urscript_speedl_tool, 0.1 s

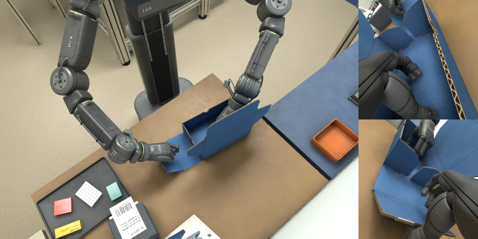R -97 901 342, 20 98 3, 96 -20 19, 29, tips 13 11 91, 13 68 92, 5 37 63, -8 34 55, -18 33 50. L 108 924 461, 0 100 -1, 69 1 73, 57, tips 12 -1 104, 19 -72 105, 5 -70 104, -8 -34 54, -18 -33 49. Base. Camera 938, -5 88 47, 100 6 0

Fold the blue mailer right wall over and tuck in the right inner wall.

speedl(in_tool([0.028, 0.050, -0.036, 0.27, 0.04, -0.14]), a=5) # right
rq_move(164) # right
set_thumb([0.000, 0.000, 0.000]) # right
set_index([0.000, 0.000, 0.000]) # right
set_middle([0.000, 0.000, 0.000]) # right
set_ring([0.000, 0.000, 0.000]) # right
set_little([0.000, 0.000, 0.000]) # right
speedl(in_tool([0.000, 0.000, 0.000, 0.00, 0.00, 0.00]), a=5) # left
rq_move(87) # left
set_thumb([0.000, 0.000, 0.000]) # left
set_index([0.000, 0.000, 0.000]) # left
set_middle([0.000, 0.000, 0.000]) # left
set_ring([0.000, 0.000, 0.000]) # left
set_little([0.000, 0.000, 0.000]) # left
set_base([0.000, 0.000, 0.00])
